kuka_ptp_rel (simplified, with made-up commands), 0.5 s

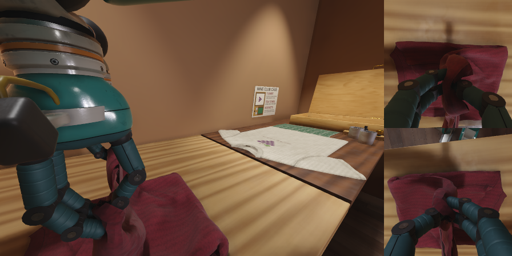R joints 107 18 -82 98 -83 82 164, 321 102 157, 2 -4 -100, -47 88 -4, 0, tips 0 -8 145, 12 5 146, -12 5 147. L joints 86 61 -72 98 -87 84 -7, 483 193 158, 2 -5 -100, 46 -88 5, 0, tips 0 10 145, 12 -5 147, -12 -5 147. Torso joints 482. Base. Head 0 14. Camera 202 0 288, 97 0 -24, 0 -100 0

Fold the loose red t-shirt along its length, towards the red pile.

R: PTP_REL {A1 -0.66, A2 -6.78, A3 -3.33, A4 -4.18, A5 -2.91, A6 -0.78, A7 1.66}
L: PTP_REL {A1 -5.56, A2 3.94, A3 -0.05, A4 3.54, A5 -2.60, A6 -6.17, A7 -1.10}
